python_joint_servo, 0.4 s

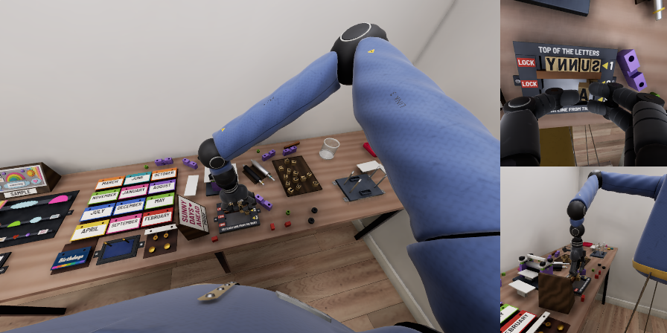R joints 101 -5 -117 119 -70 -2 -82, 485 119 68, 7 -16 -98, 38 -91 18, 11, tips 0 -18 159, 15 16 160, -15 16 160. Torso joints 808. Base. Camera 135 12 755, 66 12 -75, 18 -98 0
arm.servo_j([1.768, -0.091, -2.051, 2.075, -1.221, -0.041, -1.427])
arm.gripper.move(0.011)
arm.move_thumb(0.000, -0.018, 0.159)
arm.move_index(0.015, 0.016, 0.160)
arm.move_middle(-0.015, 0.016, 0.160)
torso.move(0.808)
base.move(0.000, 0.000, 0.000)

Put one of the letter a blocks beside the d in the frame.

arm.servo_j([1.759, -0.091, -2.060, 2.072, -1.217, -0.052, -1.430])
arm.gripper.move(0.000)
arm.move_thumb(0.000, -0.014, 0.157)
arm.move_index(0.015, 0.015, 0.159)
arm.move_middle(-0.015, 0.013, 0.159)
